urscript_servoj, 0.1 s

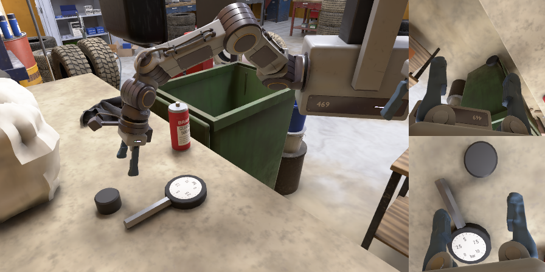R joints 132 20 -62 82 -40 -29 22, 360 -587 128, 20 -23 -95, -73 -69 1, 72. L joints 158 -13 43 72 38 -81 7, 368 -8 305, 0 0 -100, 0 -100 0, 72. Torso joints 579. Base. Camera 854 -291 527, -84 -17 -52, -18 98 -2
servoj([2.3058, 0.3509, -1.0809, 1.4268, -0.6939, -0.4990, 0.3889]) # right
rq_move(0) # right
servoj([2.7545, -0.2344, 0.7513, 1.2613, 0.6637, -1.4059, 0.1168]) # left
rq_move(0) # left
set_torso([0.579])
set_base([0.000, 0.000, 0.0000])

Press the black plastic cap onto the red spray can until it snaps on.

servoj([2.1974, 0.4816, -0.9991, 1.2679, -0.6312, -0.4633, 0.4395]) # right
servoj([2.7544, -0.2353, 0.7503, 1.2606, 0.6635, -1.4070, 0.1165]) # left
